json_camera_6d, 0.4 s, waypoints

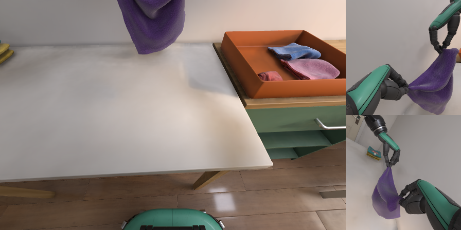R 48 -375 320, -32 41 86, -81 -59 -2, 0, tips 16 49 122, 24 64 126, 4 45 123, -13 49 122, -27 52 110. L -148 -368 301, 13 22 97, -25 95 -18, 0, tips 15 -40 125, 20 -51 126, 4 -52 125, -13 -47 121, -28 -49 109. Base. Head 0 32. Camera 1085, 0 -59 -81
{"right": {"position": [0.048, -0.375, 0.320], "rotation": [-0.499, 0.698, -0.513, -0.807, -0.590, -0.017], "gripper": 0.000, "thumb": [0.016, 0.049, 0.122], "index": [0.024, 0.064, 0.126], "middle": [0.004, 0.045, 0.123], "ring": [-0.013, 0.049, 0.122], "little": [-0.027, 0.052, 0.110]}, "left": {"position": [-0.148, -0.368, 0.301], "rotation": [0.959, 0.223, -0.174, -0.253, 0.951, -0.178], "gripper": 0.000, "thumb": [0.015, -0.040, 0.125], "index": [0.020, -0.051, 0.126], "middle": [0.004, -0.052, 0.125], "ring": [-0.013, -0.047, 0.121], "little": [-0.028, -0.049, 0.109]}, "base": [0.000, 0.000, 0.000], "head": [-0.001, 0.559]}

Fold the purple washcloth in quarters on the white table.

{"right": {"position": [0.048, -0.337, 0.340], "rotation": [-0.414, 0.737, -0.534, -0.869, -0.495, -0.008], "gripper": 0.000, "thumb": [0.020, 0.075, 0.106], "index": [0.020, 0.042, 0.118], "middle": [0.005, 0.041, 0.120], "ring": [-0.013, 0.049, 0.122], "little": [-0.028, 0.052, 0.110]}, "left": {"position": [-0.147, -0.330, 0.318], "rotation": [0.950, 0.243, -0.196, -0.285, 0.932, -0.223], "gripper": 0.000, "thumb": [0.020, -0.077, 0.106], "index": [0.019, -0.029, 0.116], "middle": [0.005, -0.043, 0.120], "ring": [-0.013, -0.047, 0.121], "little": [-0.028, -0.049, 0.109]}, "base": [0.000, 0.000, 0.000], "head": [-0.001, 0.559]}
